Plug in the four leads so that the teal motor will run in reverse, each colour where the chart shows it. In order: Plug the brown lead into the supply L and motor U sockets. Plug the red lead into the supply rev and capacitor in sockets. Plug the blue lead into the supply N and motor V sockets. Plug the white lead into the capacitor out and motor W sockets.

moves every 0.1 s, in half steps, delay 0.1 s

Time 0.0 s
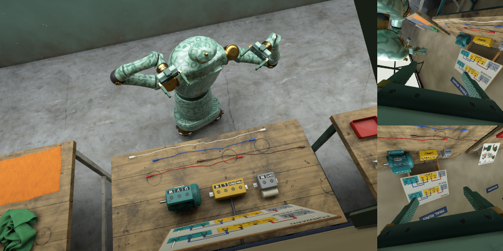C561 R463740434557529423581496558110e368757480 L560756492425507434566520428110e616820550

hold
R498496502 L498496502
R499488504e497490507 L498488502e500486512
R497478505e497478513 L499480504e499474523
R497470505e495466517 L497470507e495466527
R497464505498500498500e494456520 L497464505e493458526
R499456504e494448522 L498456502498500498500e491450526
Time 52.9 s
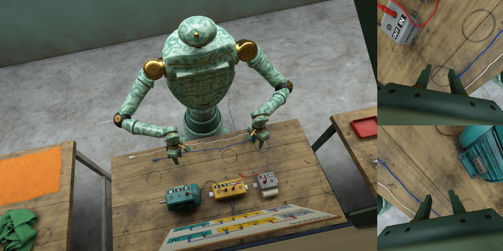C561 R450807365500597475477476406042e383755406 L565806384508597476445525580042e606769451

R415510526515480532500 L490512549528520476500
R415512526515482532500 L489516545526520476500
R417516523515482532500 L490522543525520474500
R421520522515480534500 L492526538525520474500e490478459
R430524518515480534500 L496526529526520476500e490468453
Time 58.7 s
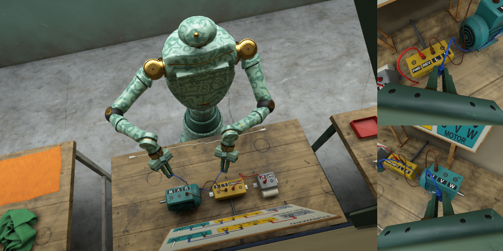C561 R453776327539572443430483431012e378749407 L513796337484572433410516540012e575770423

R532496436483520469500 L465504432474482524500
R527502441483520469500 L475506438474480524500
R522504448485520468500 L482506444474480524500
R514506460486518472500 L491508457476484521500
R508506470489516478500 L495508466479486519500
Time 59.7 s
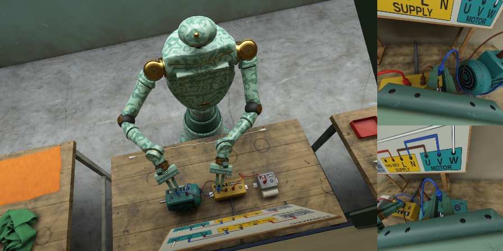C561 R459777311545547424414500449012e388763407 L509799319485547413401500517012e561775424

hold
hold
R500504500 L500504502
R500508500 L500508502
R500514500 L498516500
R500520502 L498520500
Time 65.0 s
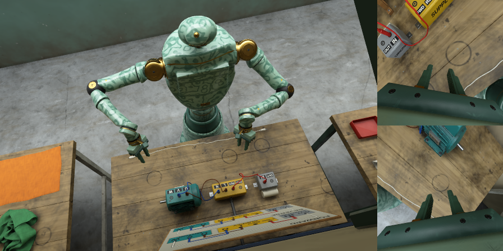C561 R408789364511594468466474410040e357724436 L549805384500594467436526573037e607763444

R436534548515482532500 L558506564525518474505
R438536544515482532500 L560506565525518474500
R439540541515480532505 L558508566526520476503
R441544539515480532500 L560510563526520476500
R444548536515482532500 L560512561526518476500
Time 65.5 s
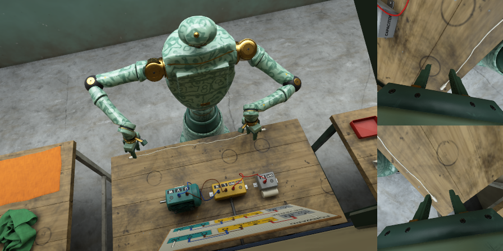C561 R392800375488598481490480403045e356720438 L565807401517598486456520587045e614756449

R447552531515482532500 L560516561525518474500
R452556524515482532500 L557520558527520474500
R462554516515480532500 L551522551525520474500
R473550510515480532500 L543526542525518474500
R482542504512482528500 L533526530524516477500
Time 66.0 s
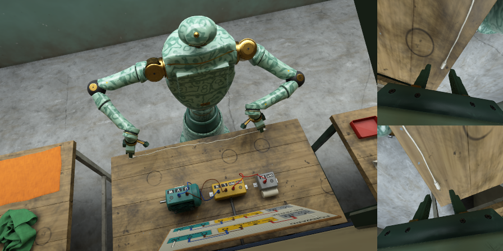C561 R382812379466593489510492401045e358730435 L577812414536593502473509596045e617753453

R490532500509486525500 L522524518521516481500
R494522499508490519500 L512520510514512487500
R498514498504494511500 L505514505508506490500
R500506500
R500500502500500502500
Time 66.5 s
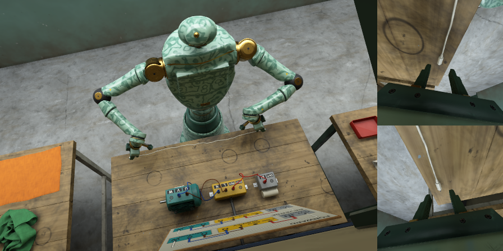C561 R380818379454588491518500402045e360739432 L580817416546588509482500598045e614755449

hold
hold
R496506499500500500491 L504504501500500500491
R492512500500498500481 L508510500500500500480
R492524502 L513522501
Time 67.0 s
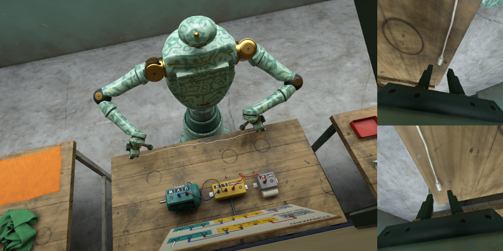C561 R380819379454588491519500402026e360739432 L581818416547588509482500598025e615755450

R494534501500498500496 L513532501500498500496
R496538501 L507538503
R496536501 L502536500
R498526500 L500526500
R500514500 L500514500
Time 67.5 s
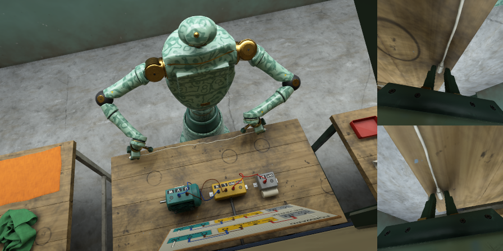C561 R378828379454588491520500402021e362744431 L582827416547588509481500598021e613760453

R500506500 L500506500
hold
hold
R500504500
R500502500500500498479 L500502500500500502479
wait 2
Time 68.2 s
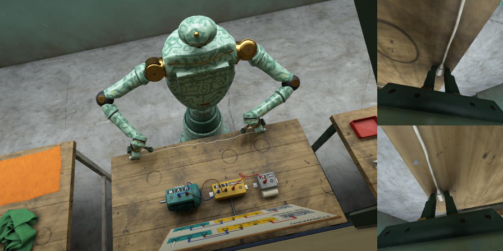C561 R378828380454588491520500402012e362744431 L582827416546588509481500598012e613760453

hold
hold
R500494498 L500496502
R502484498 L500488502
R504468497497504496500 L500474498496498503500
R507452496494506491500 L498464492491494508500
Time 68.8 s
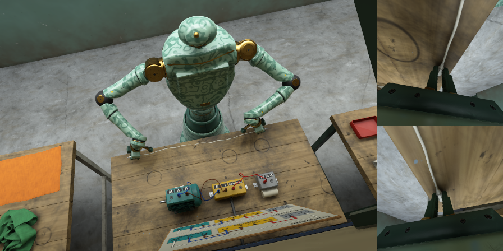C561 R379825379455589491519499402012e361742432 L582825416545589508481501598012e614759453

R515438493492510481500 L495454485485488515500
R524430487490516473500 L495450476481484518500
R532426479488520470500 L495448464478482521500
R541428473485520468500 L493452457476480523500
R546434468487518468500 L493458448477480525500
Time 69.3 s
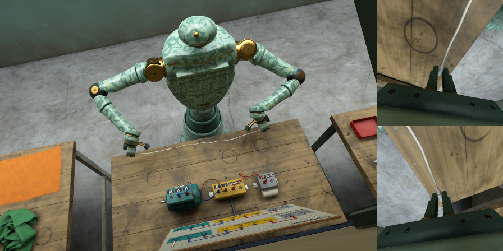C561 R387806374476596485501485401012e357729435 L581811407527596496464514592012e619751457

R552436463487518468500 L492460442477480525500
R555442458485520468500 L493466438474480524500
R558446455485520468500 L495470436474482524500
R561450451485520468500 L495474436474482524500
R563454448485520468500 L494478434474480524500
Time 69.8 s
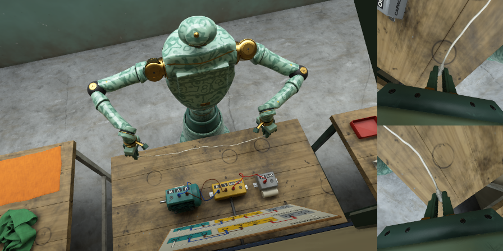C561 R400792363498597476480476405012e358728433 L579803392510597479447523581012e621749459

R565458448487520468500 L494480432474480524500
R565460448485518468500 L494482432476482523500
R564464444485518468500 L496486429476482523500
R564468444486520470500 L496490429474480524500
R564470442486520470500 L496492429474480524500e489526498
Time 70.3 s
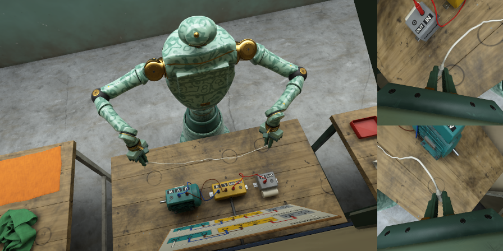C561 R417783349520591463456474414012e362736426 L578798373495591459428525565012e620751457

R565472440485520468500e524532467 L498492429474480524500
R563476438485520468500e524530468 L498494429474480524500
R563478438483520469500 L498496429474480524500
R562484436483520469500 L498500429474482524500
R558486433484520471500 L500502431474482524500
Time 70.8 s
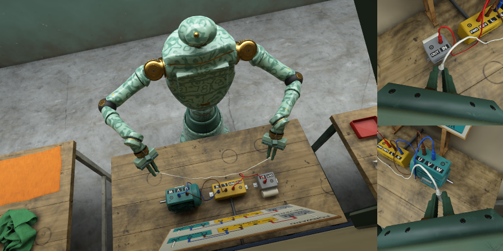C561 R436777331537575446433481428012e370745417 L578797352485576436412519544012e615758455

R555490431485520468500 L500504431474480524500
R551494432485520468500 L501508434474480524500
R544500438483520469500 L502508440474480524500
R533502444484520471500 L504508450476480523500
R521504455486518472500 L502508461478482521500
